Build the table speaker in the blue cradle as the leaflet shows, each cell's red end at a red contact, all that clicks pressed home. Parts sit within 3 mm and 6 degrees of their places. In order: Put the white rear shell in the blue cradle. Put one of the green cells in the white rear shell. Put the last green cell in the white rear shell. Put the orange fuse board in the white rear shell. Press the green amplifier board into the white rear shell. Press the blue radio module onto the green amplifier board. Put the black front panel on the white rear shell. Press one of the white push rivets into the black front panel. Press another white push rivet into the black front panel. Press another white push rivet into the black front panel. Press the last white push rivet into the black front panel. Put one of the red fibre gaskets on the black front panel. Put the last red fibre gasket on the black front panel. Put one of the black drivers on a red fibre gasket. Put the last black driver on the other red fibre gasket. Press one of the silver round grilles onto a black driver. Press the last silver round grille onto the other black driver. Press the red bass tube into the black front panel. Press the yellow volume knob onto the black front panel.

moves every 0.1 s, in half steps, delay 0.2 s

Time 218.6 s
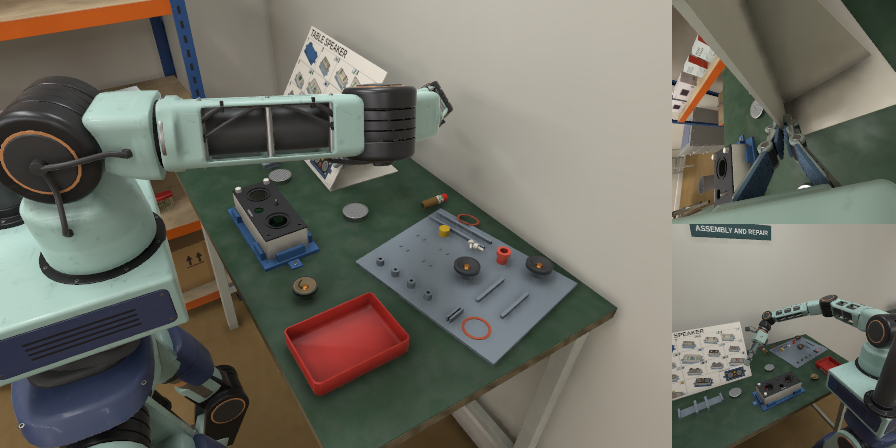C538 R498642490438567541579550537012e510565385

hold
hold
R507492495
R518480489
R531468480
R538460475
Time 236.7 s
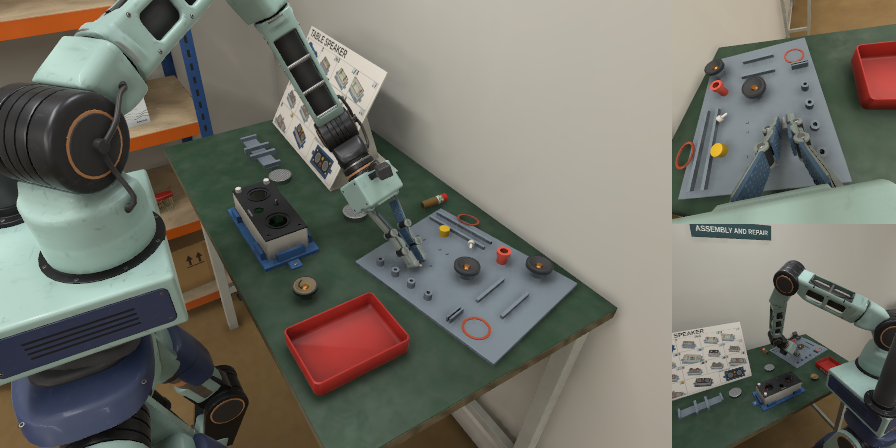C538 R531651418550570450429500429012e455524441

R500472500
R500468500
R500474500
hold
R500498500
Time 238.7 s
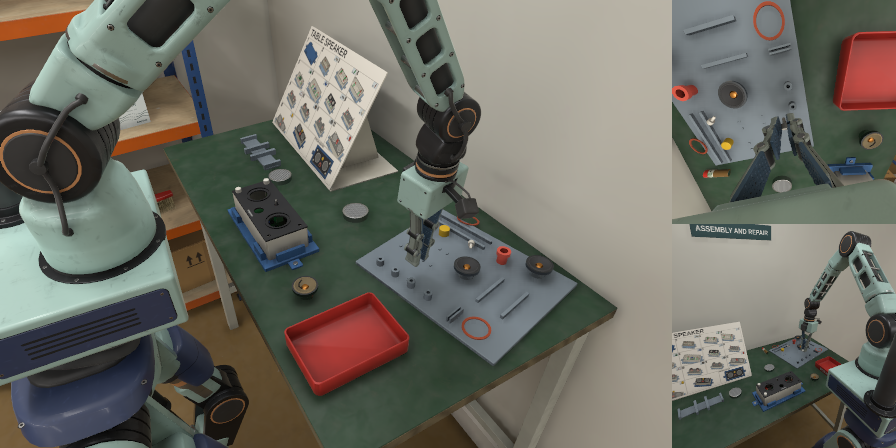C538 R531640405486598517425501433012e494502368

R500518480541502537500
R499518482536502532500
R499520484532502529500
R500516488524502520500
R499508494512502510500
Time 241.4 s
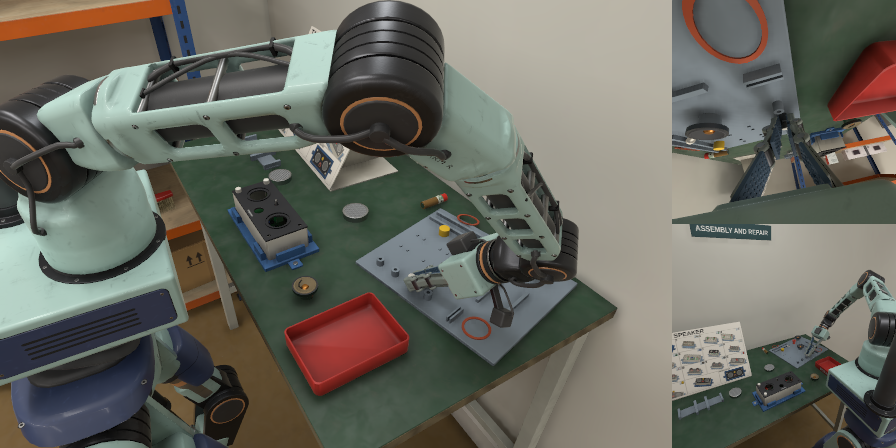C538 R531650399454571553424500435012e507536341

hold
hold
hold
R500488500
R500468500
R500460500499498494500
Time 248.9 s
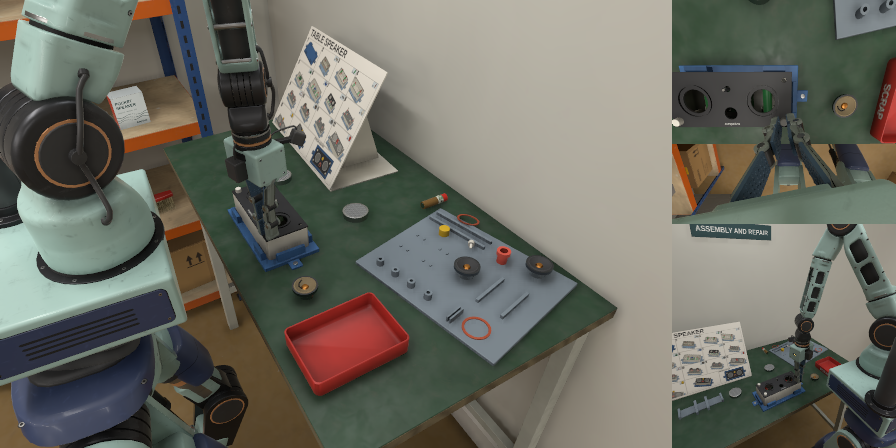C538 R462637425501600500569499428011e457483401

hold
hold
R500502502
R500500502
hold
hold
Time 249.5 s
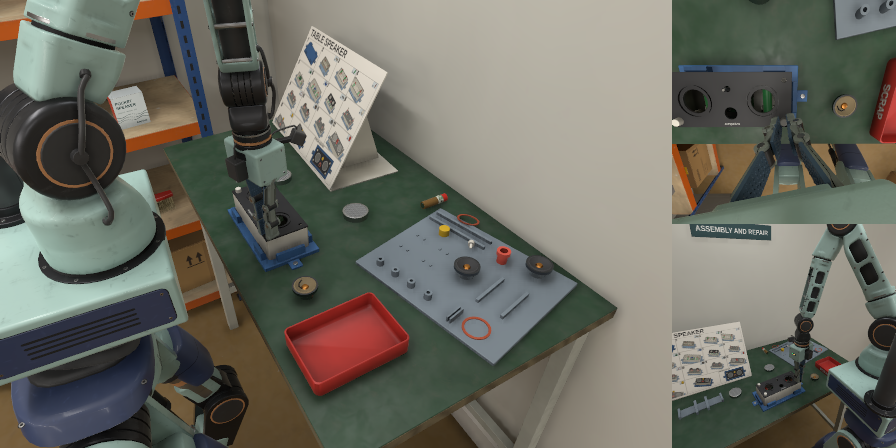C538 R462637425501600500569499428011e457483402

R501498504500500502500
R501494504
R500492502
hold
hold
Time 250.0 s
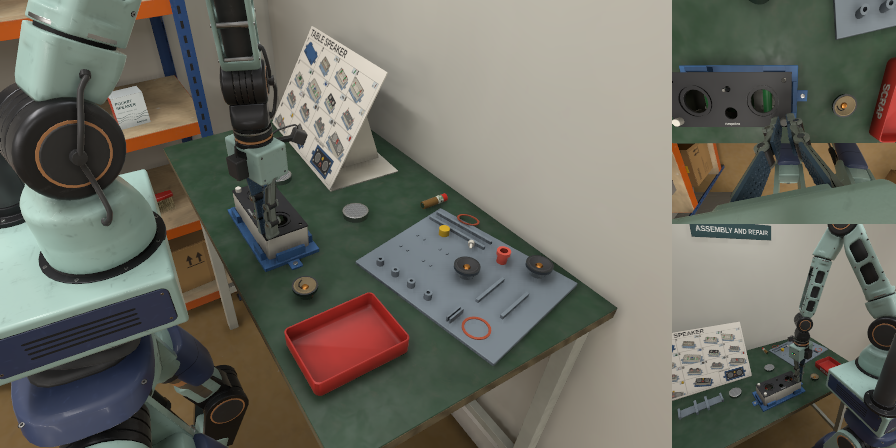C538 R462637425500600500569500428011e458483400

hold
hold
hold
R500504502
R500508502
R498506502
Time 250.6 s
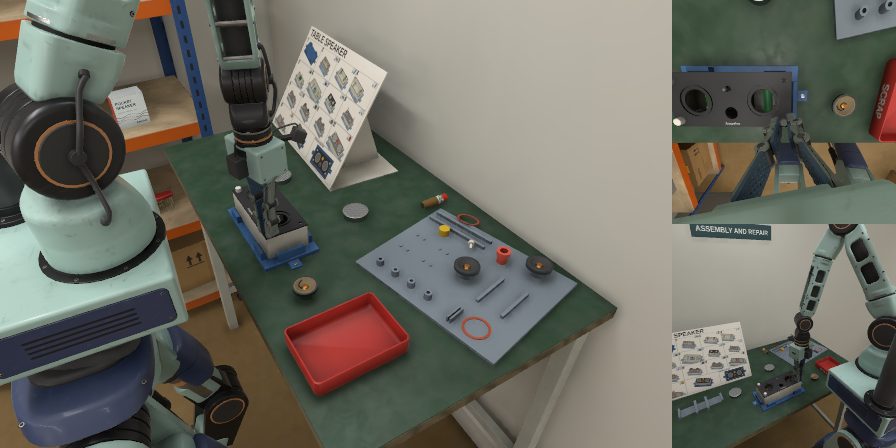C538 R462636425500600500569499428011e458483400

hold
hold
hold
hold
R500502502502500500510
R500502502502500500507
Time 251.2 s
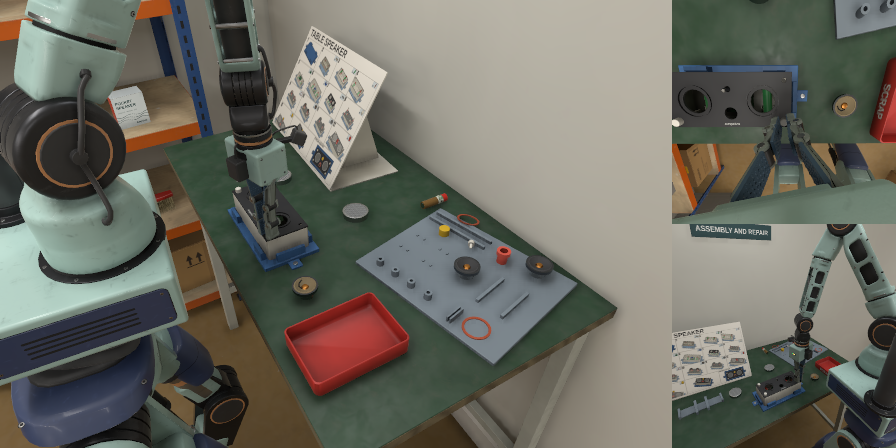C538 R462637425500600500569499428011e458483401

hold
hold
R502492500500502500500
R504478501500506500500
R522474500500518500500
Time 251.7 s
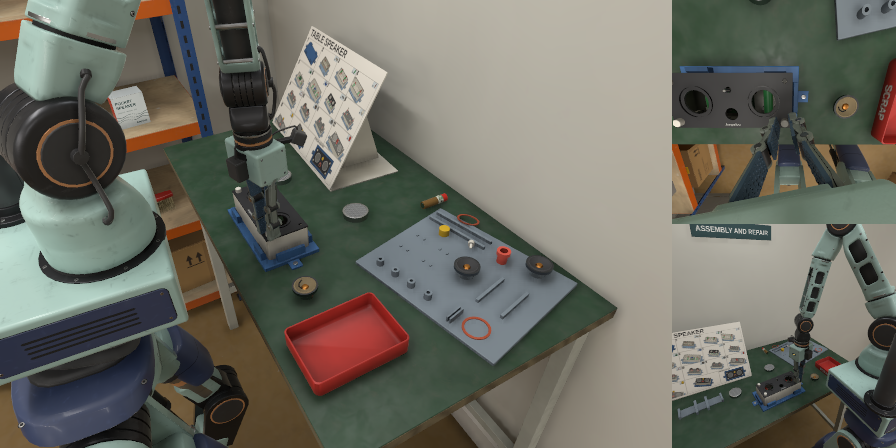C538 R462637426501600500569500427019e458483401

R551480499500538500500
R577490500500558500500
R592496501500572500500
R602500502500578500500
R604502501500580500500
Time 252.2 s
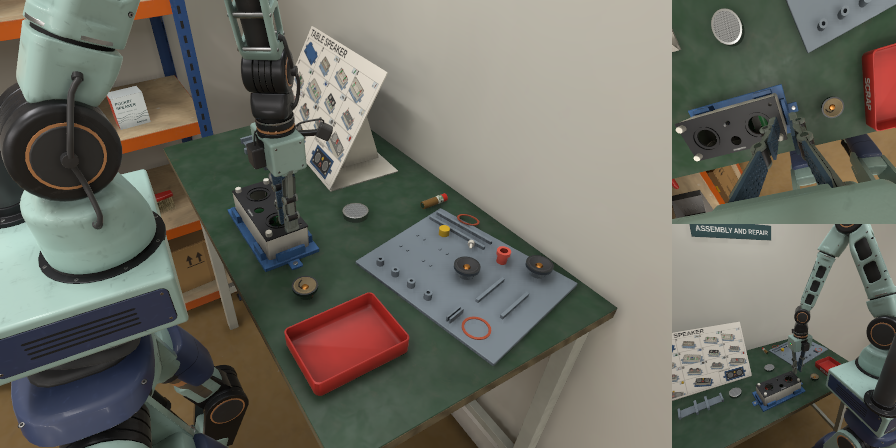C538 R477632426501600500534500406019e463482393

R602504500500578500500
R600506500500576498500
R600508500500576498500e536528508
R600510500500576498500
R602512500500578498500
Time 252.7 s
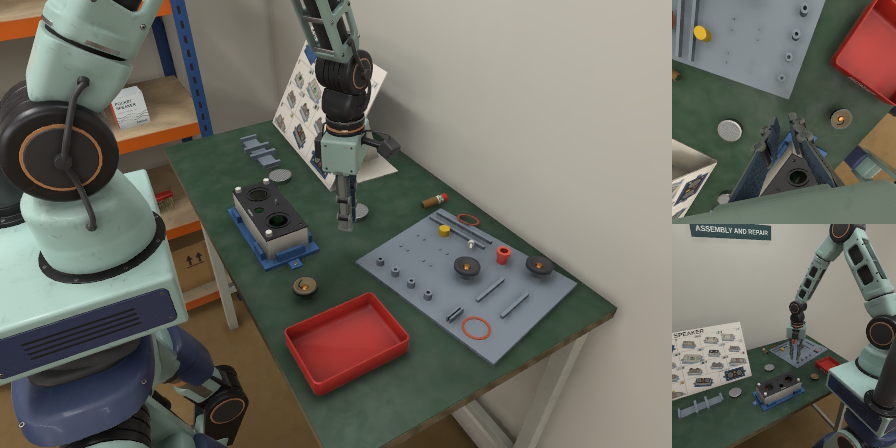C538 R505634426500600500460500408019e473489394

R602512500500578498500
R602512500502578498500
R602514500502578498500
R600518500500578498500
R600520502500578498500
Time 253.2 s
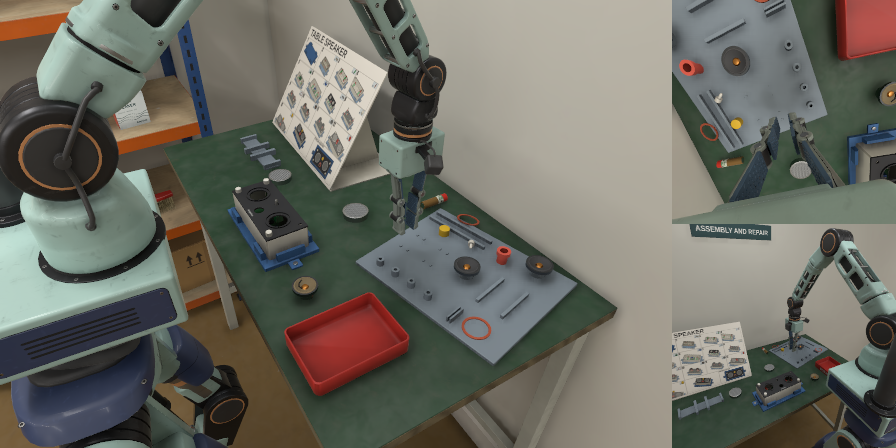C538 R533637425500600500409500459019e483500398

R598522500500576498500e540564517
R589522500500568498500
R571524499502554498500
R547524502502536498500
R524518500500520498500
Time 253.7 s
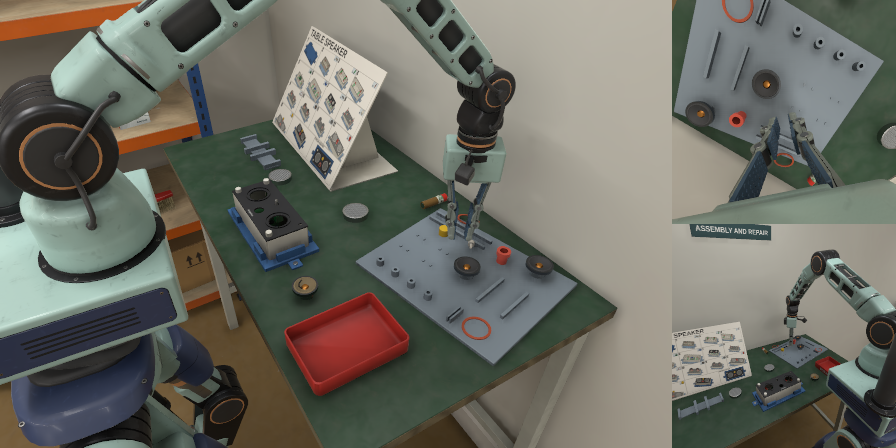C538 R558643425499600499403499524019e494518403

hold
hold
hold
R500500500
hold
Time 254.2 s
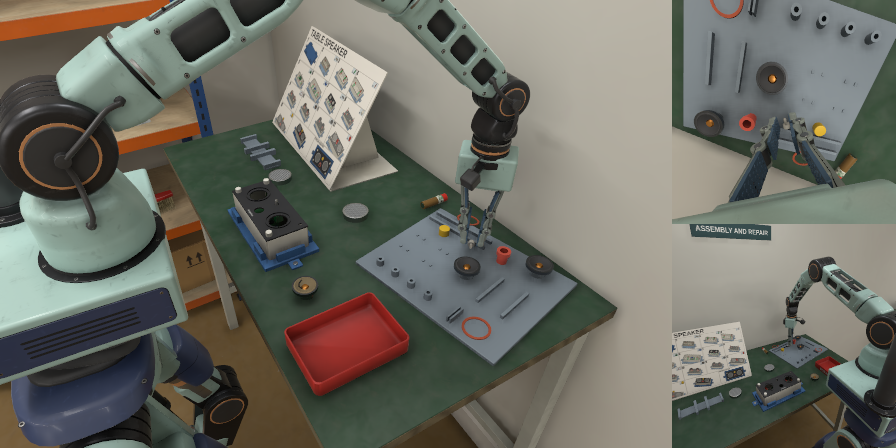C538 R561645425500600499405500532019e495521404

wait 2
R500518498500498498497
R499532494502496498500
R497532496
R500520498
R500510500
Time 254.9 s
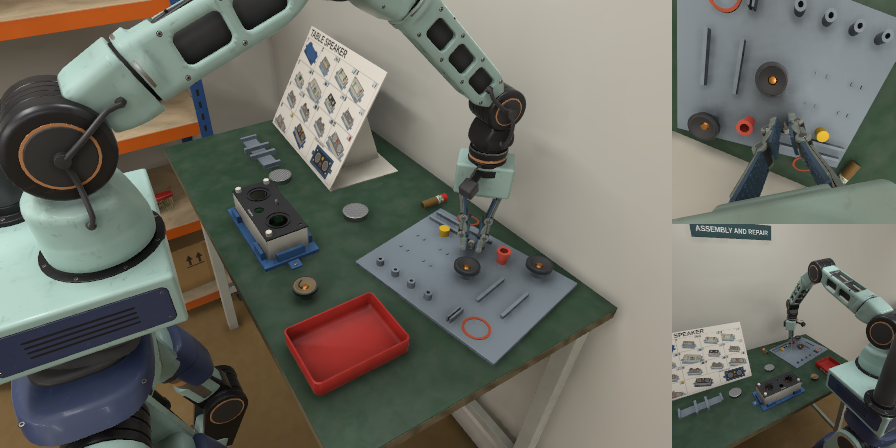C538 R560650425501600500405501531016e496524404

hold
hold
hold
R500500500500500500485
hold
hold
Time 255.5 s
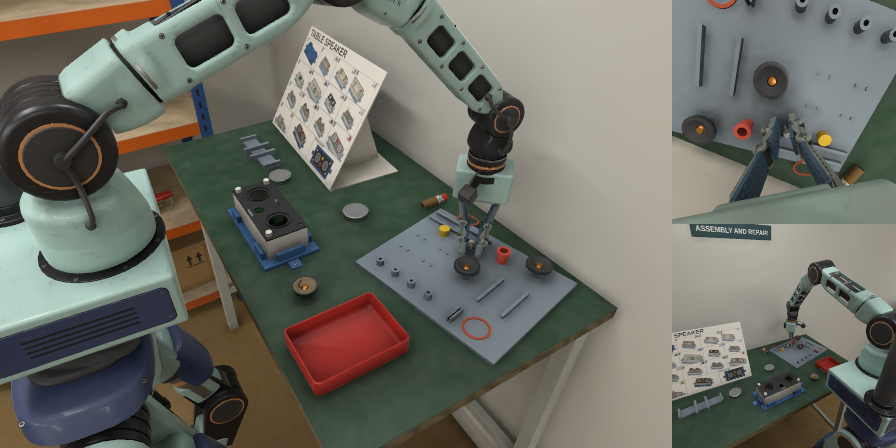C538 R560652425501600500405501531015e496524404

hold
hold
hold
hold
hold
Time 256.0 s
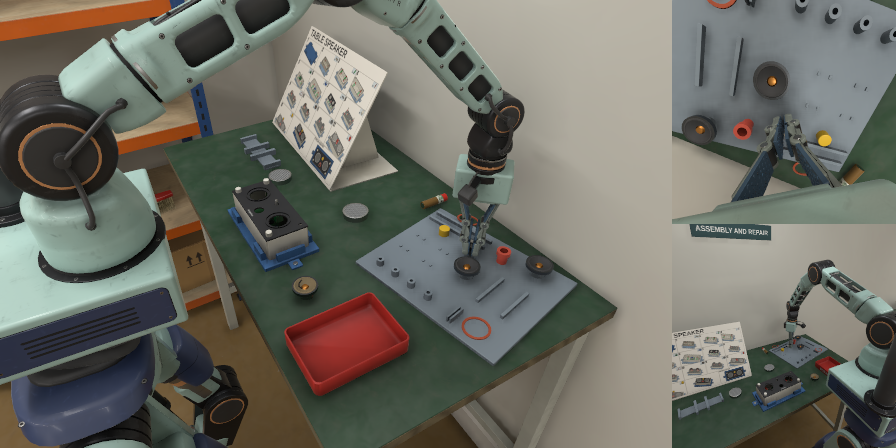C538 R560652425501600500405501531004e496524404

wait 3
R500498500
R500494500
R500488500
R500484500
R500480500
R500482500
hold
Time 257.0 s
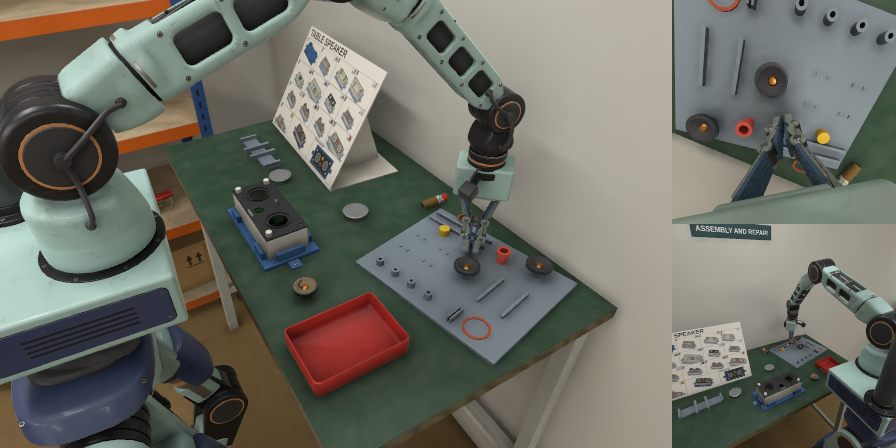C538 R560649425501600500405501531004e495522404

hold
hold
R486494492500484500500
R469490485500466500500
R455490478500452500500
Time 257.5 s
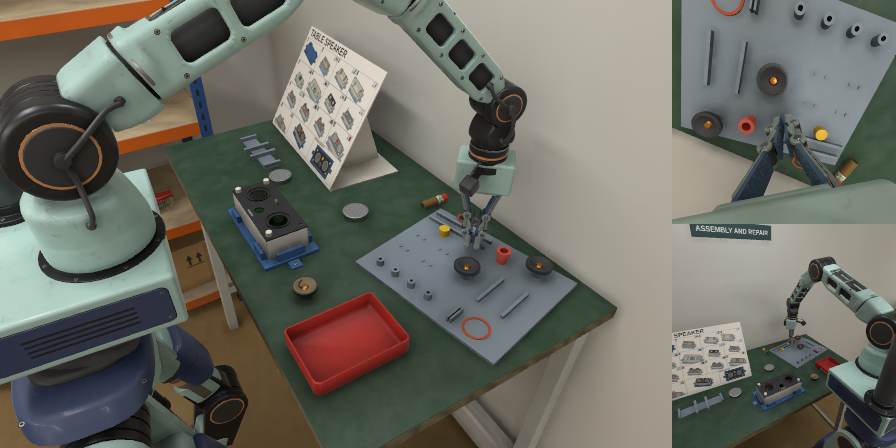C538 R560647424501600500404501529004e495520403

R446496471498442502500
R444502470498438502500
R442504470500436500500
R440506470500436500500
R442510472500438502500
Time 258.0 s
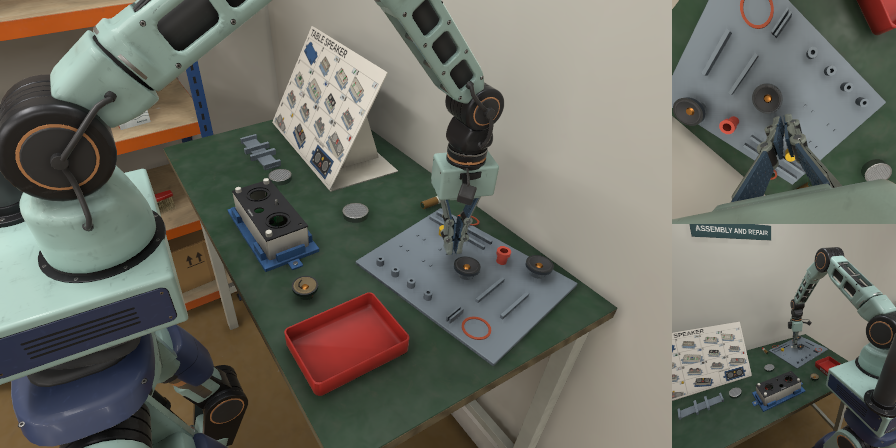C538 R547646418501600500402501479004e492509396

R451514476498446502500
R464518480498458500500
R480518489500478500500
R493518497
R500512500
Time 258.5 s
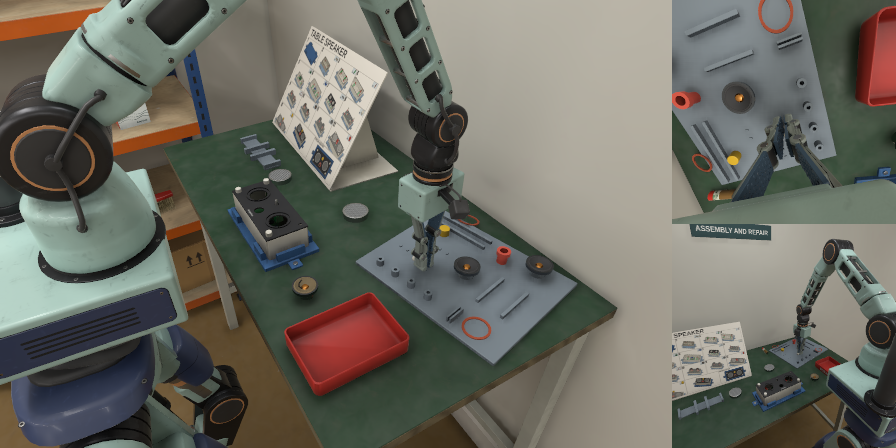C538 R534649411501600500423501436004e491505391

hold
R500500500500500500500
hold
hold
R500500500500500500516
hold
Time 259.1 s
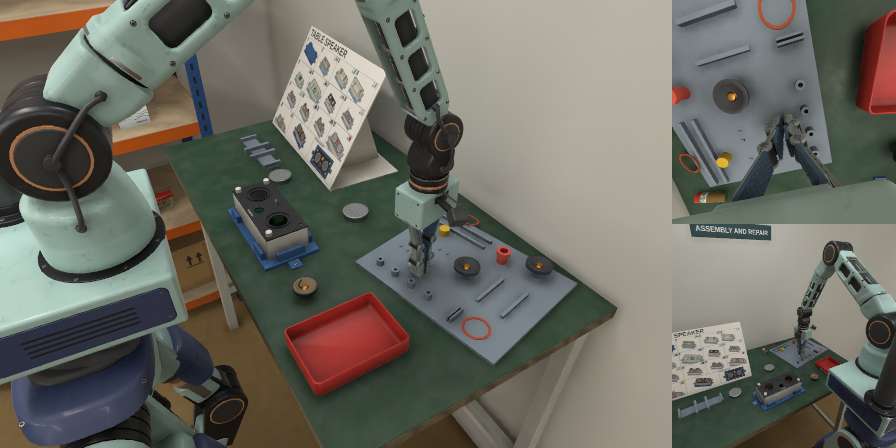C538 R534652411501600500424501435004e492506391

hold
hold
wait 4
R500498500
R500494500
R500488500e498492490
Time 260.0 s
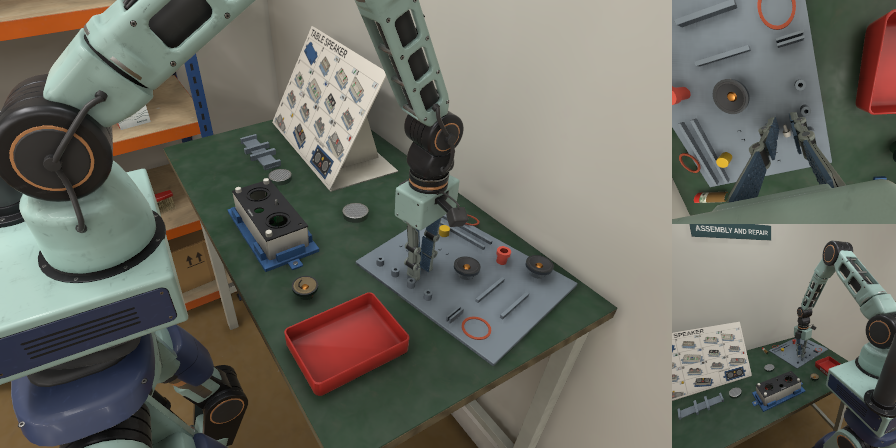C538 R534651411501600500424501435022e492506391

R500478500
R500476500
hold
R500498500
hold
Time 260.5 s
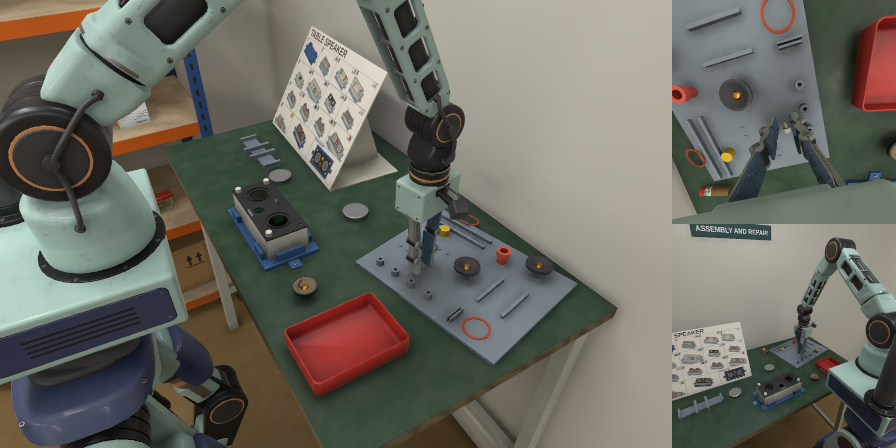C538 R534647411501600500424501435022e490503389

hold
hold
R496498503490500492500
R493496505478498482500
R492496510471498475500
R492496510466498472500
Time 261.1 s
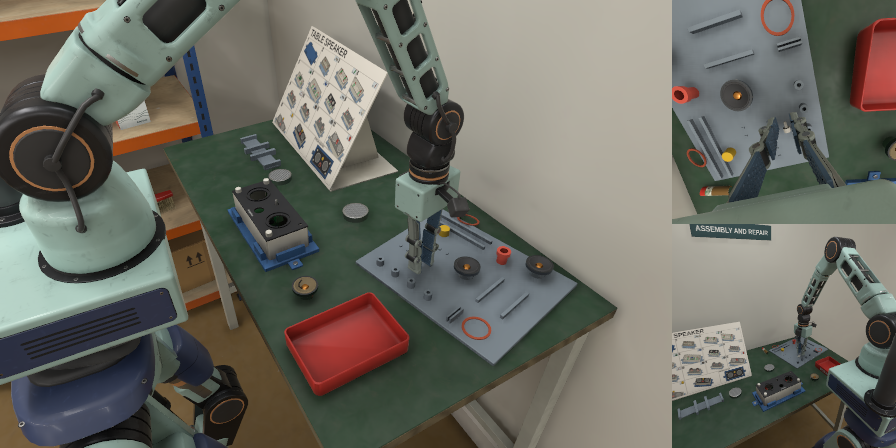C538 R533647411505600495424501435022e486502398

R492498510464498468500e395534645
R490500512461498464500e380554644
R492502510461496464500
R494502509463496466500
R495504507468498471500
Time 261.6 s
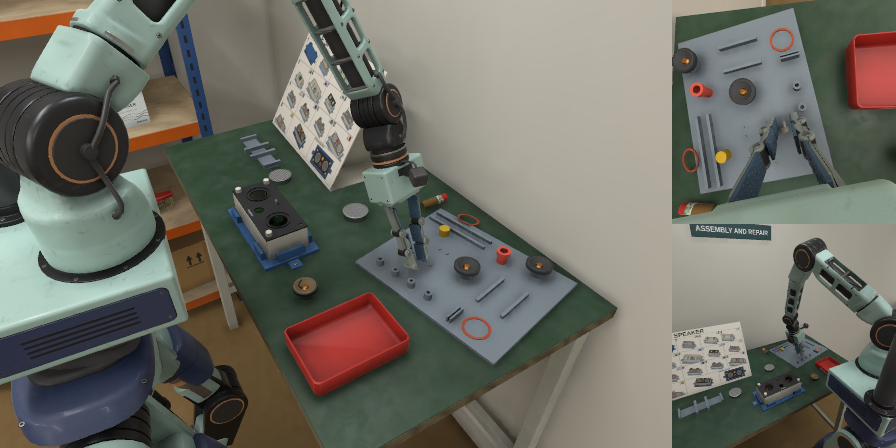C538 R531647414532588465426500433022e459513434

R495506507475498476500
R499504504485498486500
hold
R502500498500500498500
hold
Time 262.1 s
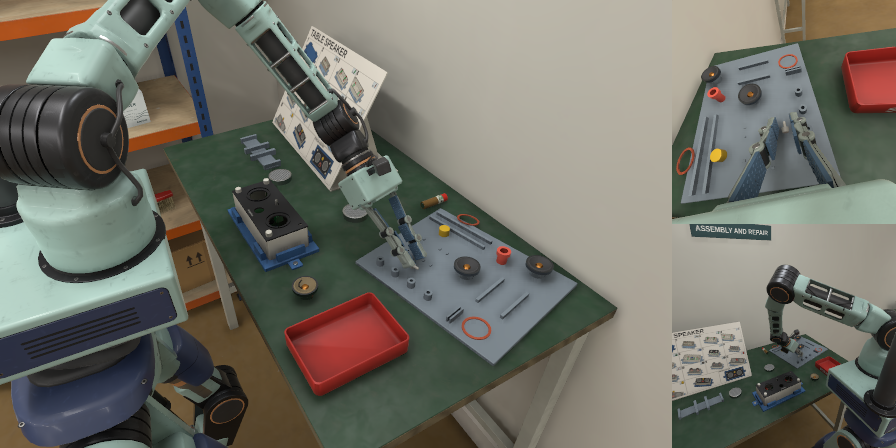C538 R529647416548571448427500432022e442528447

R498500500
hold
hold
R498506502
R497512505
R499514504
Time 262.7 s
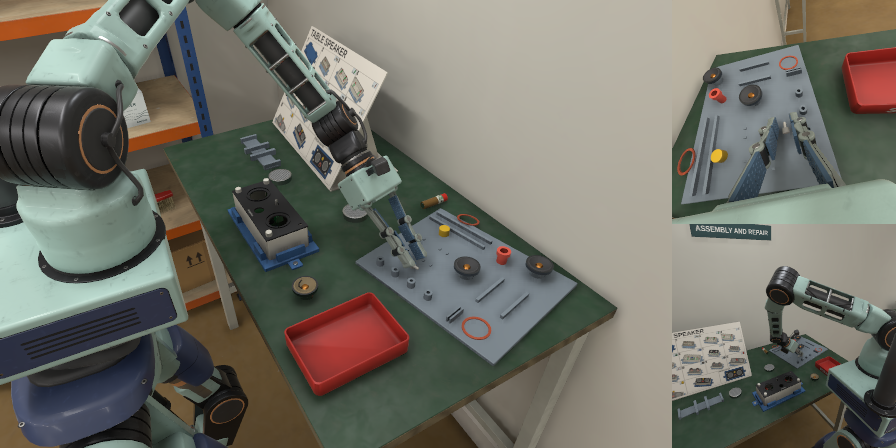C538 R529648416549570448427500432022e442529447

R500512502
R500510500
R500508500
hold
hold
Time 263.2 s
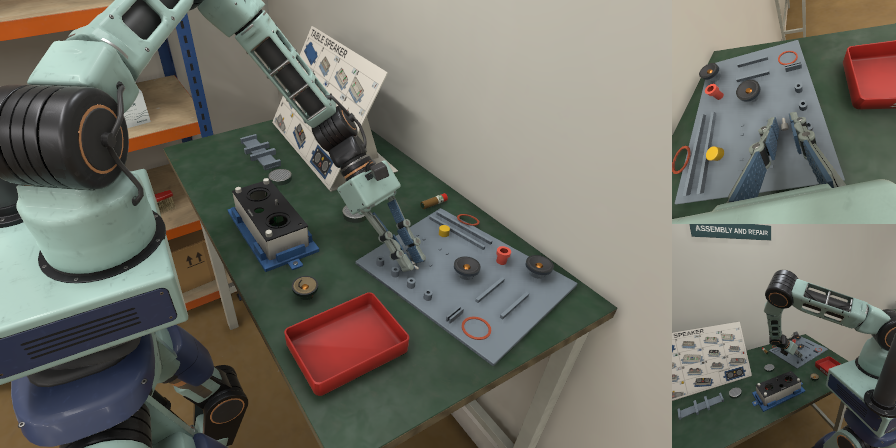C538 R529651416549570448427500432022e442532448

hold
R500504500500500500490
R500504500500500500490
R500502500500500500490
R502502502500500500483
hold
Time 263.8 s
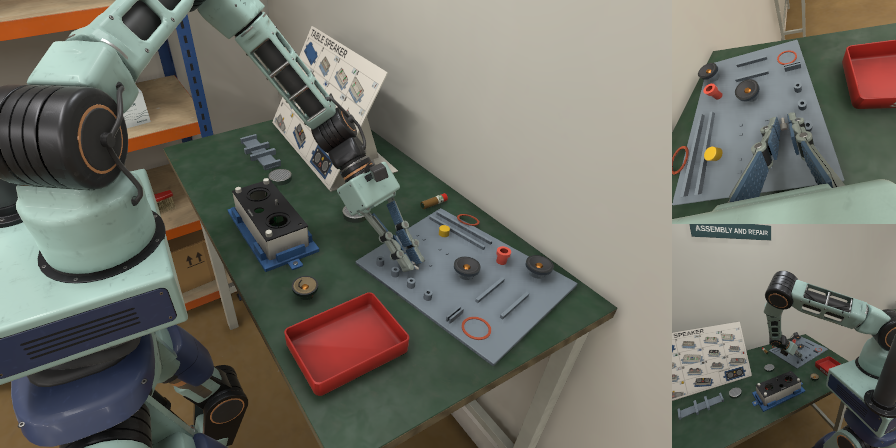C538 R529651416549570448427500432013e442532448

hold
hold
hold
hold
hold
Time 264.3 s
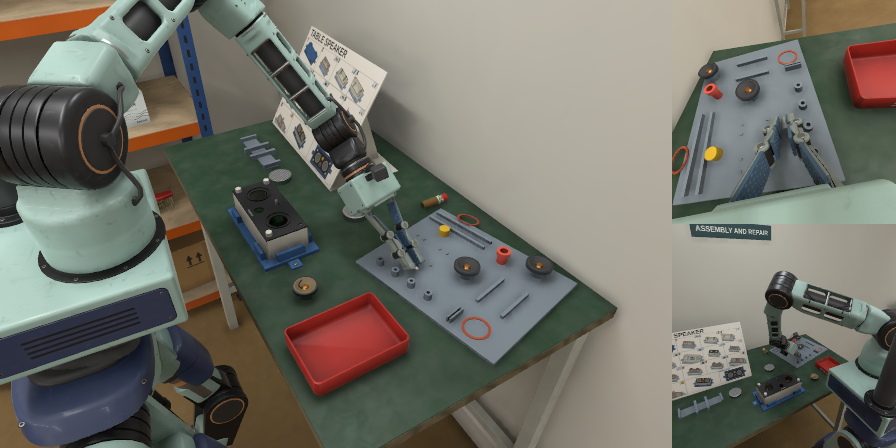C538 R529651416549570448427500432011e442532448

R500500500
R500498500
R500490500
R500480500
R500474500
R500468500
R500472500500500500500
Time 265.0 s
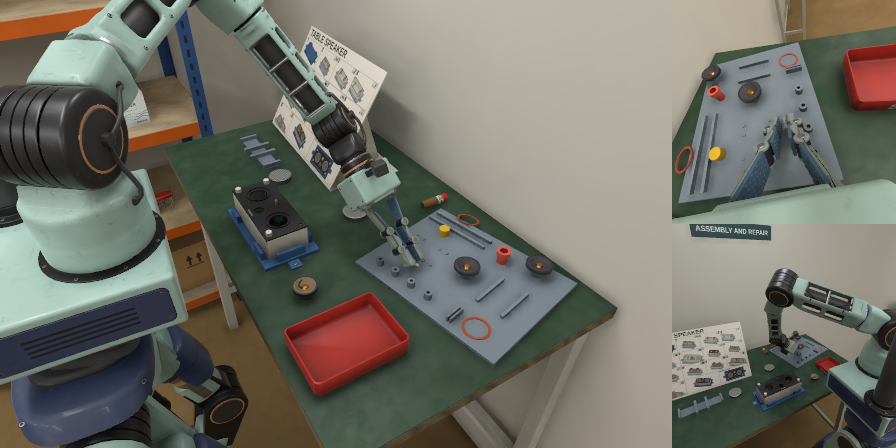C538 R529647416549570448427500432011e441529447

R500486500
hold
hold
R501496494510500510500
R500490488522500520500
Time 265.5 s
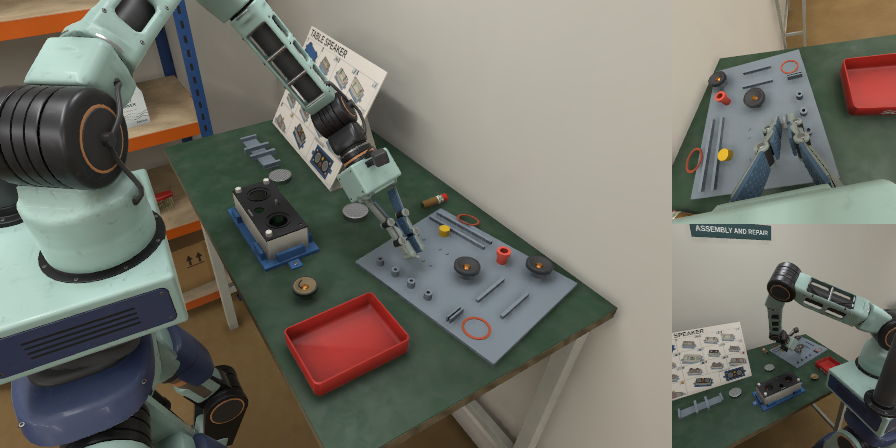C538 R529644416549570448427500432011e440526446

R501486484532502529500
R501486484536502532500
R503486483539502536500e614406365
R503488481539502537500e610428356
R505490481539502537500e601452353
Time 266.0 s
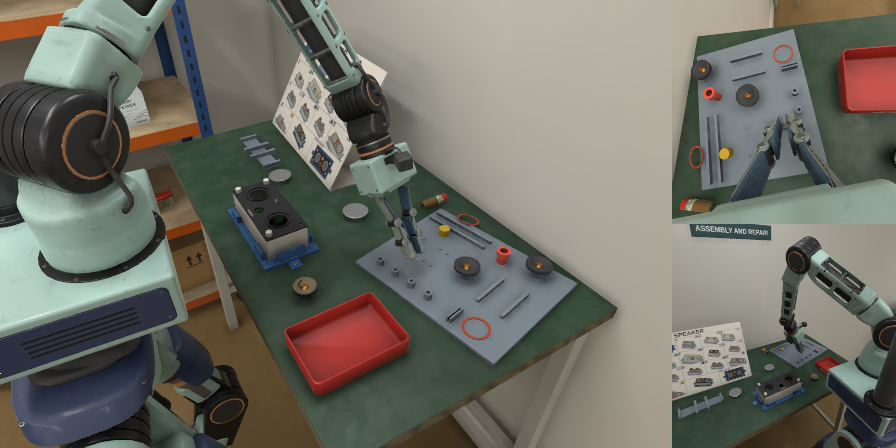C538 R529641412528592471426501433011e463503423

R507494480541502535500e592474357
R505500481541502535500e583496363
R504504479546500540500e582518361
R504508479548500542500e584542361
R504512479548502542500
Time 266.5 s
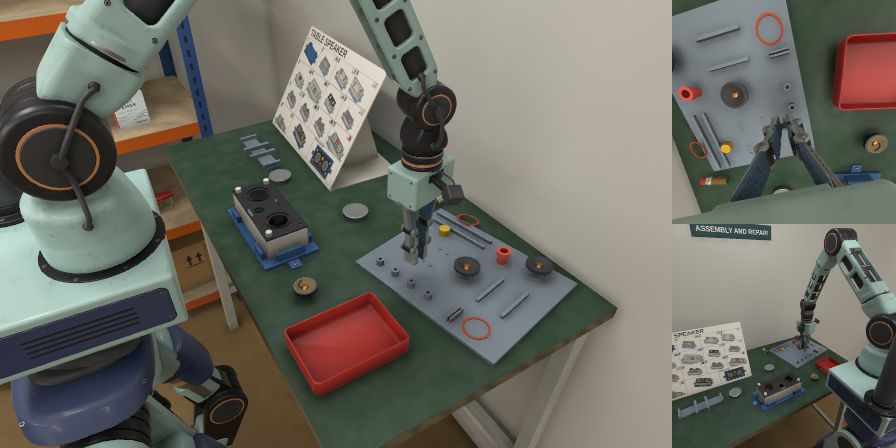C538 R530640406494600508425500434011e487498387

R502516479546502540500
R503520481543502537500
R503520483539502534500
R499518486532502529500
R500514490522502520500
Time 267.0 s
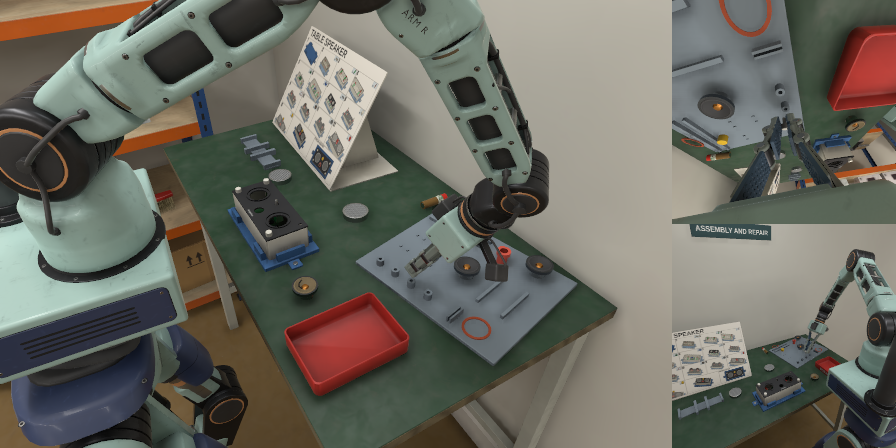C538 R531644401461580545424500435011e504519358

R499508496512500510500
hold
hold
hold
hold
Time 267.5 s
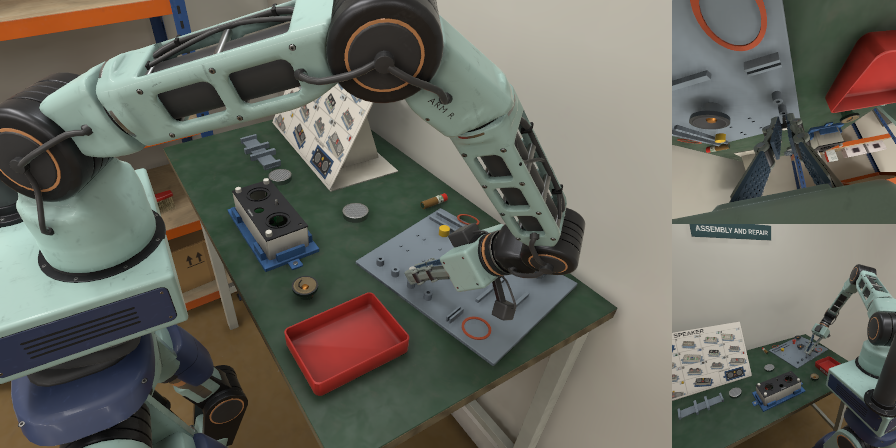C538 R531646400454571554424500435011e508529352

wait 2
R500506498
R500510498
R500510498
R500508498
R500508500
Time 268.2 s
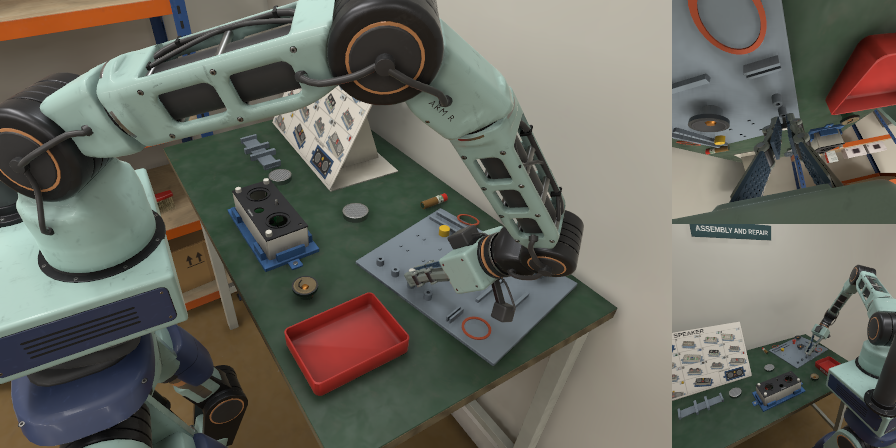C538 R531647399454571554424500435011e508530352

R502510500
R500508500
R500506500
R500504500
hold
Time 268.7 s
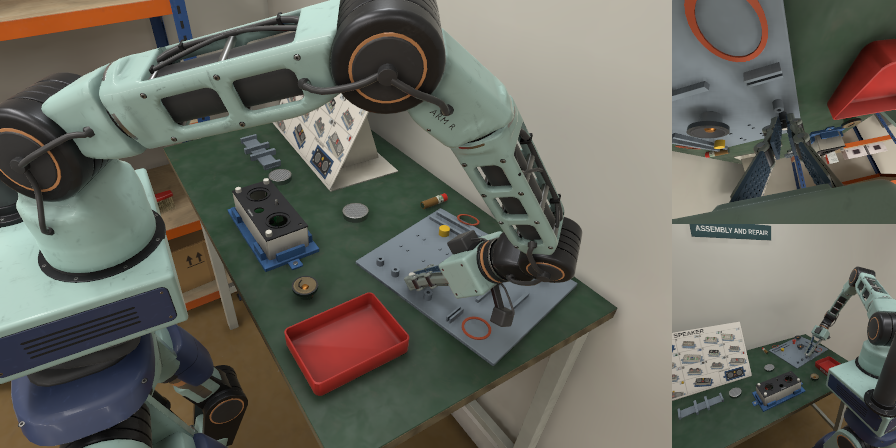C538 R531649399454571554424500435011e509532352

hold
hold
R500500500500500500514
hold
hold
hold
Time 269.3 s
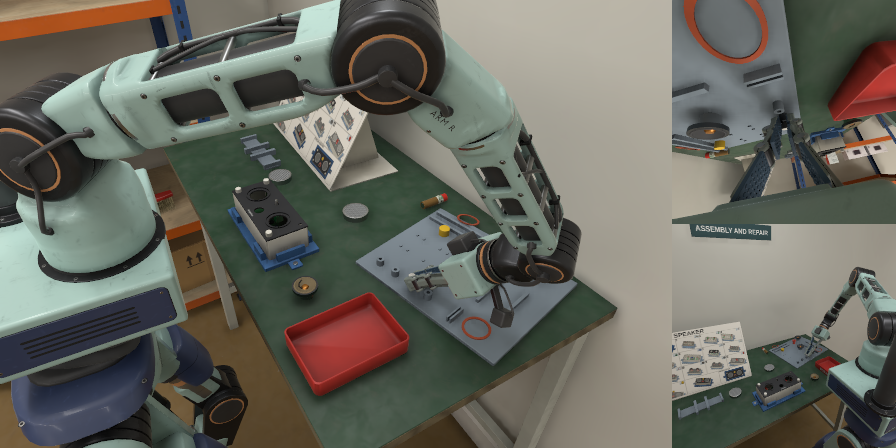C538 R531650399454571554424500435017e509532352

R500488500
R500468500
R500458500497498494500
R498466502493492485500
R495478505486482470500
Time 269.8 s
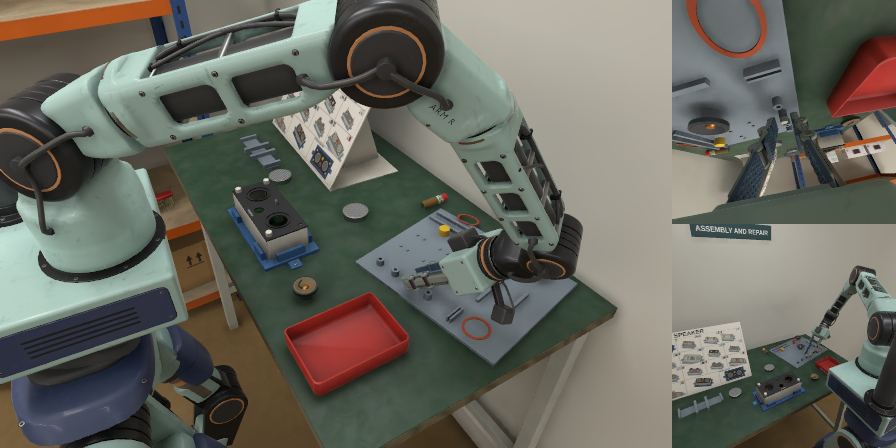C538 R531645399455571554424501435026e507526353

R493486507478472457500
R493490507473466450500
R493492507469462451500
R493494507467460453500
R494498509466462457500
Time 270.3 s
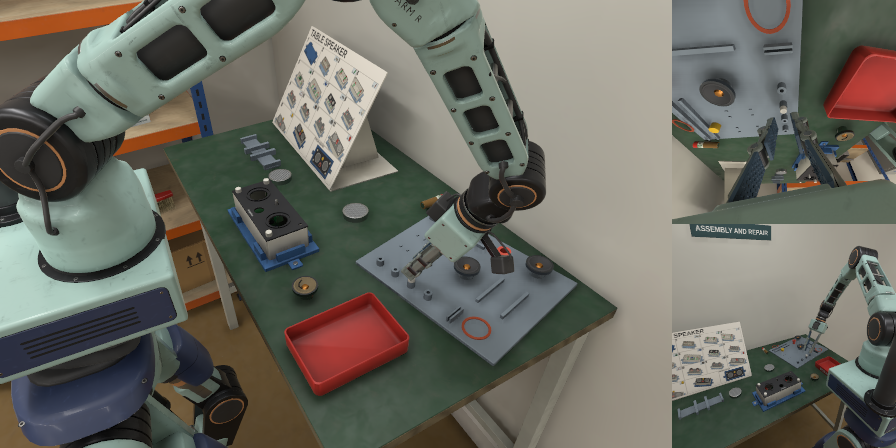C538 R530641401474592530443511419026e496504366

R495498507470468467500
R499500504478478480500
R500502502486486488500
R500502500
hold
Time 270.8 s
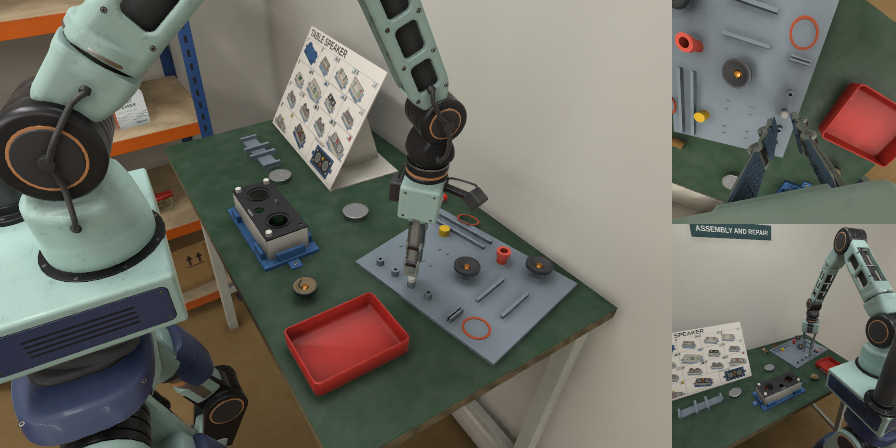C538 R529640402499600501471501404026e485495387

hold
hold
hold
R498518500
R498536500
